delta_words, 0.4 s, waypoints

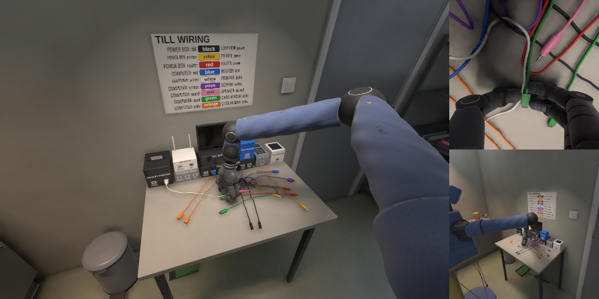R 4 693 649, -10 99 -9, 63 -1 -78, 9, tips 0 -15 160, 15 14 161, -15 20 160. Base. Head -17 32. Camera 1500, 0 54 84, 100 0 0

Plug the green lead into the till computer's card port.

R down 1 close 9t500502497i500494498m500494498 B500500500
